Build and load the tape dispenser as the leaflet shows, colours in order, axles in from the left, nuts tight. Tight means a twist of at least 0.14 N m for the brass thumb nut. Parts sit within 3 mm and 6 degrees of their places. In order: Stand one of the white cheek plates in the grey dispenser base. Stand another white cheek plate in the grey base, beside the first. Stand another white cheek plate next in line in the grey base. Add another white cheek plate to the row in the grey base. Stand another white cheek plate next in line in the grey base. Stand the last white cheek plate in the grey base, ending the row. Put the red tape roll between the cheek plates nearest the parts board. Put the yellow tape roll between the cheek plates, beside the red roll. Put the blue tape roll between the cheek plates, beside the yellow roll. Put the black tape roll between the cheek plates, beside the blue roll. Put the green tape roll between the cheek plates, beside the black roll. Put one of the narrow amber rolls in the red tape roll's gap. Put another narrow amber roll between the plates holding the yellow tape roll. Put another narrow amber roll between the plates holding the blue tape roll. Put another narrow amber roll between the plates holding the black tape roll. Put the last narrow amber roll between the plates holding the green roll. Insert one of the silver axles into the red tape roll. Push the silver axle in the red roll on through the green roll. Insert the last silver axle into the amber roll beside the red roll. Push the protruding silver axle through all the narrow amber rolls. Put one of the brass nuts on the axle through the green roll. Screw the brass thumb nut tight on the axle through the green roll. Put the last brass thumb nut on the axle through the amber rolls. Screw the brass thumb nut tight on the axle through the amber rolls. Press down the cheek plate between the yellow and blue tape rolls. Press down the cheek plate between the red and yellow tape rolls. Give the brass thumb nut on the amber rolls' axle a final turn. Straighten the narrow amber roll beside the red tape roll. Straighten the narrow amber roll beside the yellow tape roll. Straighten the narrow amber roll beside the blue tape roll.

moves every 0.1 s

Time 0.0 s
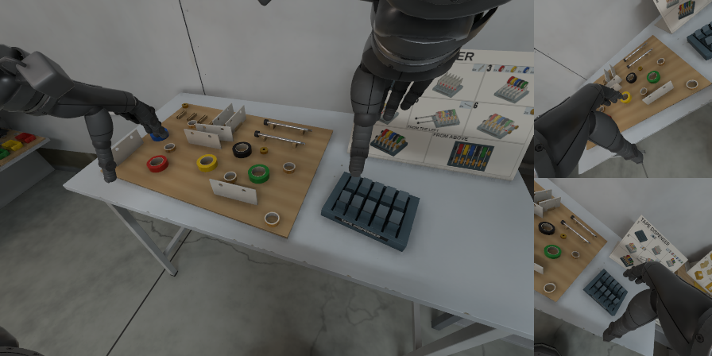C546 R528546311500600500538500593096t515488623i521606624m504606625r487607622l472604602e592507256 L442559327500600500462500407096t515512623i521394624m504394625r487393622l472396602e374555278 E522536

R501499499 L501499499
R500497498 L501496498
R500491497e499496500 L500491498e499494498
R500484497501500500500e498491499 L500484497501500500500e498486496
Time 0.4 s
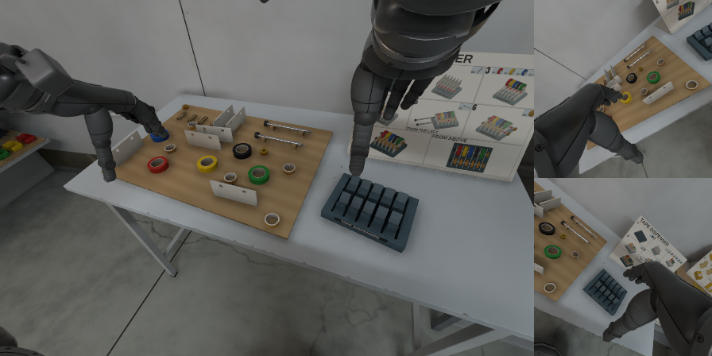C546 R528546311500600500538500593096t515488623i521606624m504606625r487607622l472604602e592509256 L443559327500600500462500407096t515512623i521394624m504394625r487393622l472396602e374555279 E522536

R500479497e497485497 L500479497e497477493
R500476497e496482496 L500475498e496467489
R501473498e496481496 L501473499e495462488
R501475499e496480496 L501474499e495463488
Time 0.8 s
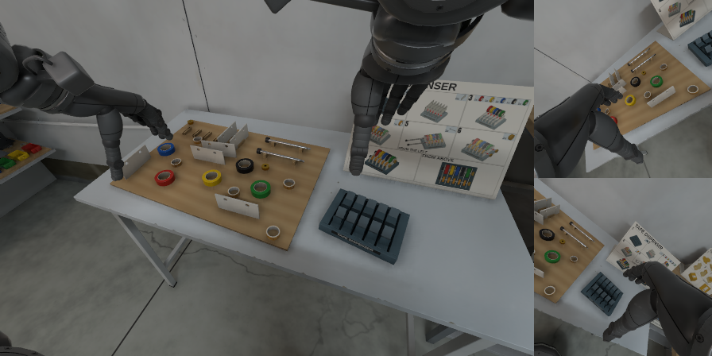C543 R531546316500600500538500593096t515488623i521606624m504606625r487607622l472604602e593512260 L445559333500600501462501408096t515512623i521394624m504394625r487393622l472396602e375552281 E522536

R501478499e497480496 L502478499500500500500e496466489
R501478499e497479496 L501477499e496464488
R501476499e497478495 L501475499e496462487
R501477499e496479496 L501476499e497462488
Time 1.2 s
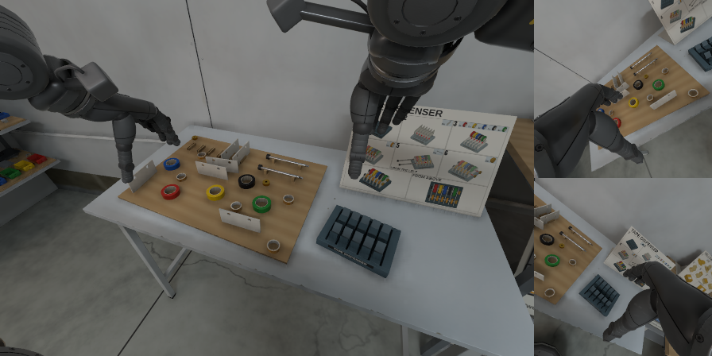C541 R533547321500600500538500592096t515488623i521606624m504606625r487607622l472604602e594514263 L447561338500600500462501408096t515512623i521394624m504394625r487393622l472396602e375546281 E522536

R501480500e497481497 L501479500e498466490
R501479500e497480497 L501479500e498467491
R501479500e497479497 L501479500e499467492
R501479500e497479497 L501478500e499467493
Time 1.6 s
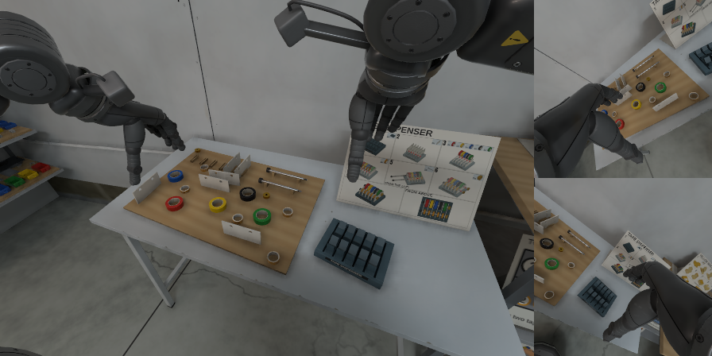C539 R535549326500600500538500592096t515488623i521606624m504606625r487607622l472604602e595516266 L449563342500600500462501408096t515512623i521394624m504394625r487393622l472396602e376541281 E522536

R501478500e497479497 L502477500e500467494
R501479500e498480498 L502478500e500470495
R502479500e498481499 L501478500e500471495
R502479500e498480499 L501478500500500500500e500471496
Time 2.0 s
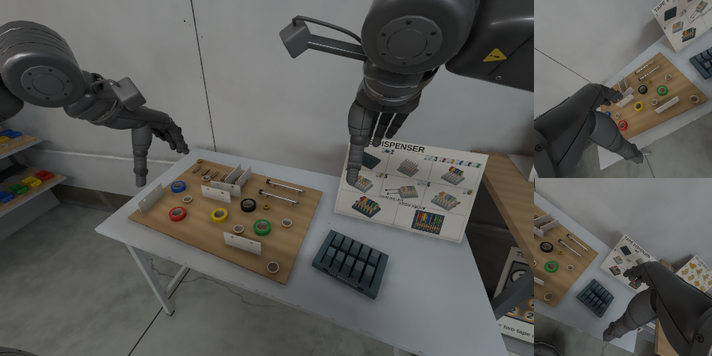C537 R536550329500600500538500592096t515488623i521606624m504606625r487607622l472604602e596517268 L451564346500600500462501408096t515512623i521394624m504394625r487393622l472396602e377537282 E522536

R501479500e498480499 L501479500e500471497
R501482500e499481500 L502481500e500474498
R501486500e499484500 L501486500e499480499
R502493499 L501493500
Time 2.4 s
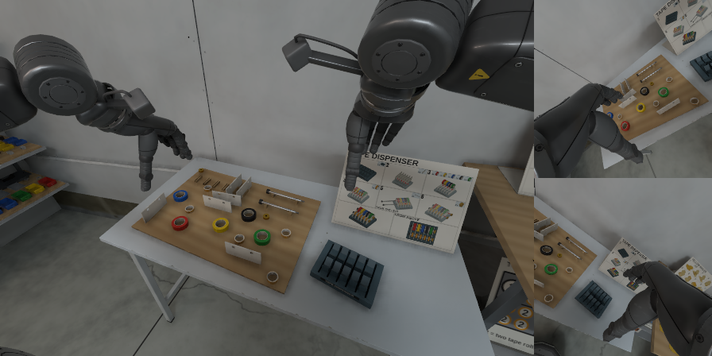C537 R537553332500600500538500592096t515488623i521606624m504606625r487607622l472604602e596519270 L451567348500600500462500408096t515512623i521394624m504394625r487393622l472396602e378535282 E522536

hold
R501499499
hold
hold
hold
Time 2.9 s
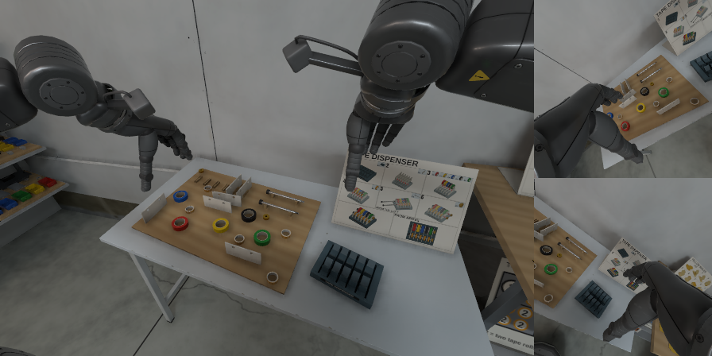C537 R537553331500600500538500592096t515488623i521606624m504606625r487607622l472604602e596518269 L451566348500600500462500408096t515512623i521394624m504394625r487393622l472396602e378534282 E522536

B503502500
B511507499
B522514497
R500501505499500500500 L501501505499500500500 B533521495
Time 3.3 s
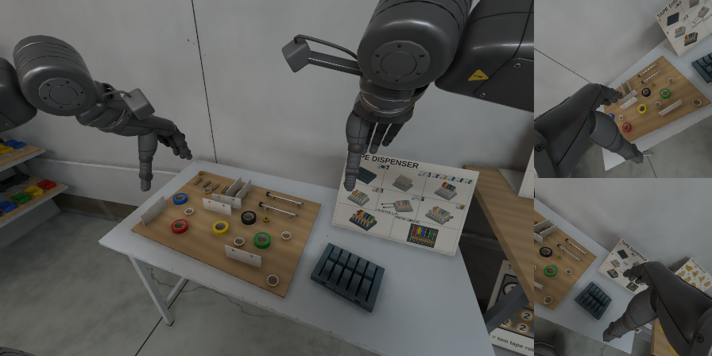C536 R537552332500600501538499592096t515488623i521606624m504606625r487607622l472604602e596518272 L451565349500600501462501408096t515512623i521394624m504394625r487393622l472396602e378535285 E522536

B543528494
B550532493
B553533493
B554534493
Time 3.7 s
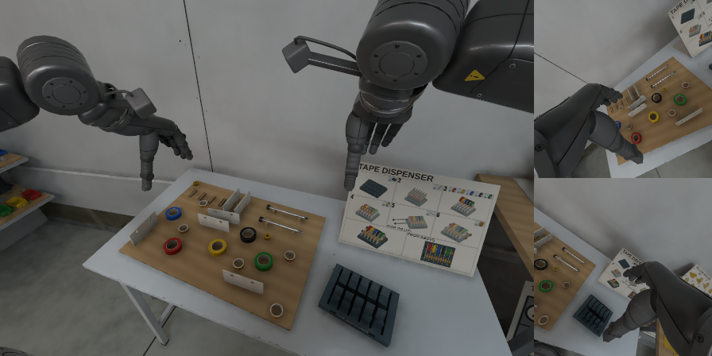C537 R537553332500600500538500592096t515488623i521606624m504606625r487607622l472604602e596518270 L452566348500600500462500408096t515512623i521394624m504394625r487393622l472396602e379534282 E522536

B550532493
B544529494
R502498496 B536523495
B526516497
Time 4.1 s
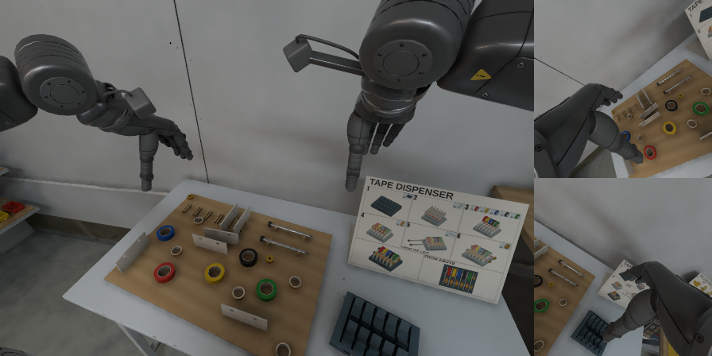C537 R538553331500600499538500592096t515488623i521606624m504606625r487607622l472604602e597518267 L452567347500600499462500408096t515512623i521394624m504394625r487393622l472396602e379534280 E522536

B515509498
hold
hold
hold
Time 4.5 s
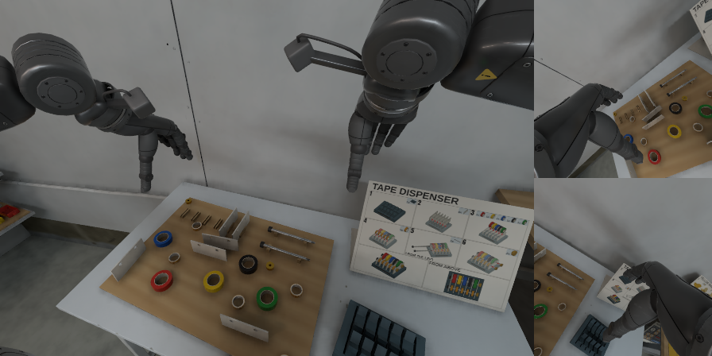C537 R538553330500600500538500592096t515488623i521606624m504606625r487607622l472604602e597518268 L452566347500600500462500408096t515512623i521394624m504394625r487393622l472396602e378534281 E522536

hold
hold
hold
hold
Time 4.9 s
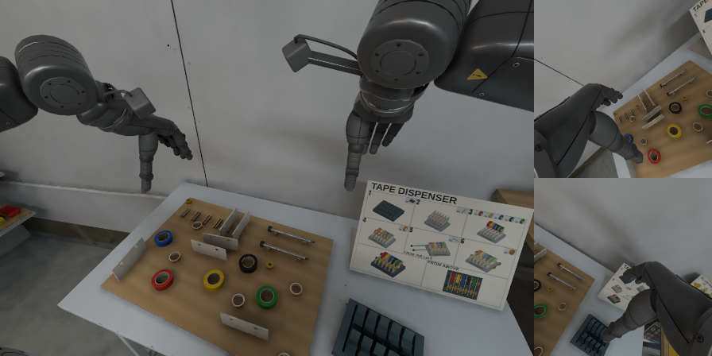C537 R537553332500600500538500592096t515488623i521606624m504606625r487607622l472604602e596518269 L452566348500600500462500408096t515512623i521394624m504394625r487393622l472396602e378534282 E522536

hold
hold
hold
E500502
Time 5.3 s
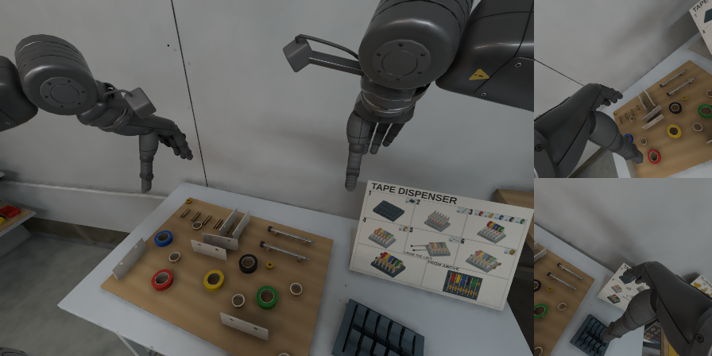C537 R537553331500600500538500592096t515488623i521606624m504606625r487607622l472604602e596518270 L452566348500600500462500408096t515512623i521394624m504394625r487393622l472396602e378534282 E522536

E497519
E493547
E489576
E488590
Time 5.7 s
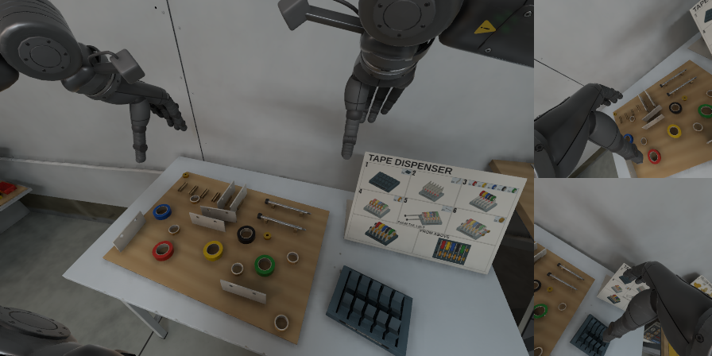C545 R535550334500600500536500593096t515488623i521606624m504606625r487607622l472604602e595515273 L449563348500600500464500407096t515512623i521394624m504394625r487393622l472396602e377531281 E521544

E489581
E493553
hold
hold
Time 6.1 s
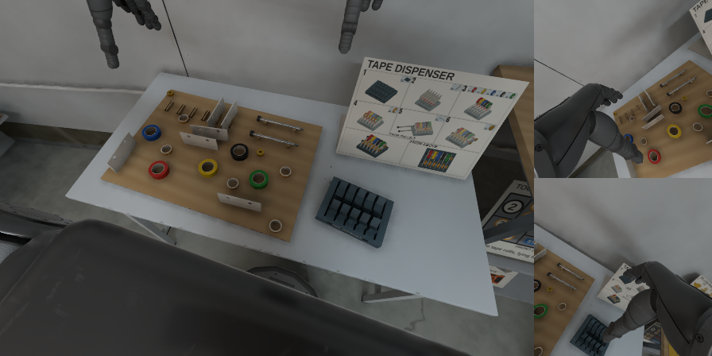C561 R531544339500600500533500594096t515488623i521606624m504606625r487607622l472604602e594510280 L445558350500600500467500406096t515512623i521394624m504394625r487393622l472396602e375525280 E519560

hold
hold
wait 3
R501500499500500501500
R500502498499501504500
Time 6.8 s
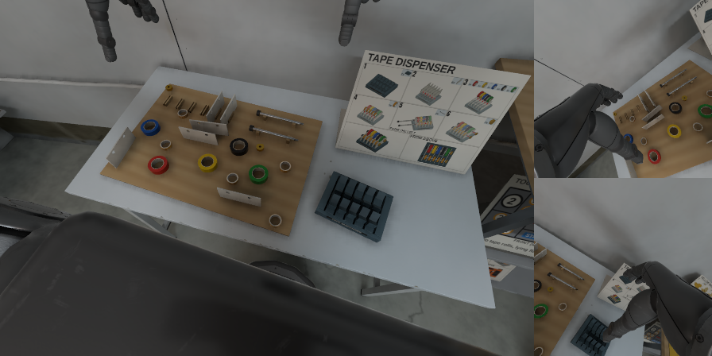C562 R531544339499600500533500595096t515488623i521606624m504606625r487607622l472604602e594510281 L445557350500600500467500406096t515512623i521394624m504394625r487393622l472396602e375525280 E519561

R498505497497503507500e503503500
R496508496496504511500e505503499
R495509495495505514500e508505498
R494511493493507518500e510508498
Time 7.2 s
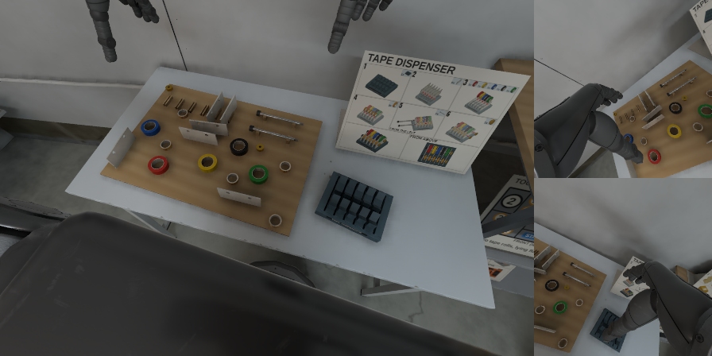C562 R528548337482598494538513592096t515488623i521606624m504606625r487607622l472604602e596512280 L445558351500600500467500406096t515512623i521394624m504394625r487393622l472396602e375525280 E519561

R492512491490509522500e512511498
R490511490488512525500e514512497
R488509489486514528500e515513496
R488506489484517530500e517515494
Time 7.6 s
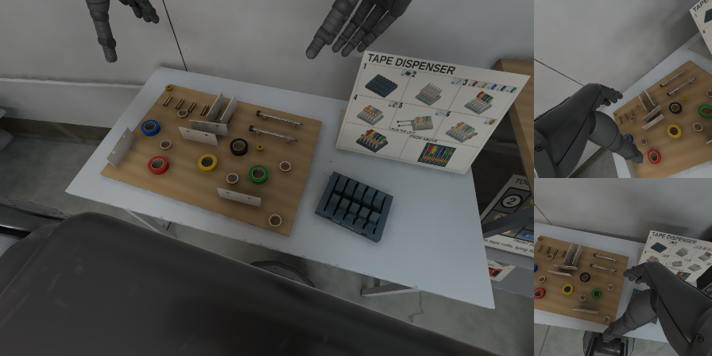C562 R522552333446582484543544579096t515488623i521606624m504606625r487607622l472604602e602517279 L445558351500600500467500406096t515512623i521394624m504394625r487393622l472396602e375525280 E519561

R488503489481520533500e519518493
R489498489477523535500e520518491
R491493491473526537500e521519489
R495489494469529539500e522521487
